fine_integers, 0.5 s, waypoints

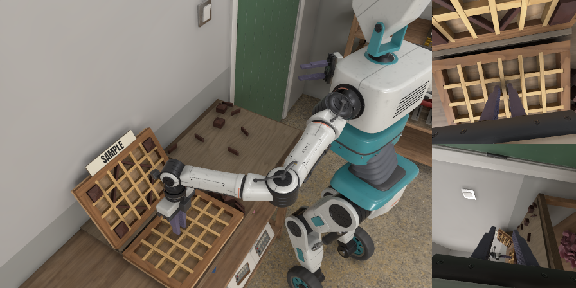R 420 -86 195, 42 91 0, 0 0 -100, 45. L 203 719 40, 0 0 -100, 31 -95 0, 20. Base. Camera -425 1073 1070, 57 -46 -68, -63 -78 0
42011,-8562,19501,-15440,3390,-3468,4469,20314,71906,3972,31031,4899,-43,1999,0,0,0

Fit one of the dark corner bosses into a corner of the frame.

41997,-8577,19494,-15435,3389,-3478,4469,20525,65744,7587,30059,9191,-53,4899,-2,2,1
